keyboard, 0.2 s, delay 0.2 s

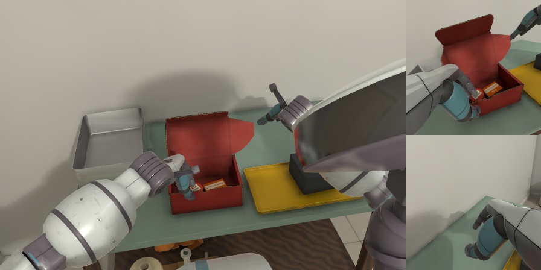R 170 720 1044, -55 66 51, 73 9 68, 28, tips 22 25 154, 22 91 155, 8 54 93. L -94 782 792, 28 95 12, 13 9 -99, 27, tips 21 -35 153, 30 -81 155, 6 -83 154. Base. Camera 883, -4 60 80, 100 7 0

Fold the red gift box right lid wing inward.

R> x1 L> f2 w1 x17 thumb 2 -17 -4 index 0 10 -3 middle 0 6 -2
